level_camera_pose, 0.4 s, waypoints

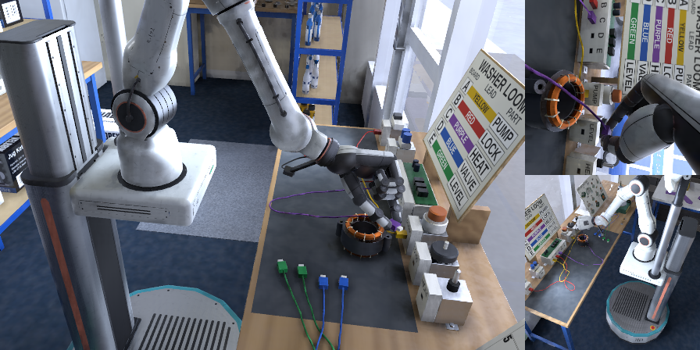R 300 574 768, 47 64 -61, 81 -5 58, 3, tips 20 49 176, 22 84 178, 9 64 89, -14 61 80, -31 60 72. Base. Camera 1555, 1 52 85, 100 -3 0
R575644442547564439581495558003t500500500i500500500m500500500r500500500l500500500 B500500500

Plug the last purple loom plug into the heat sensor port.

R577644427568564464550495586000t503526491i504475490l501499500
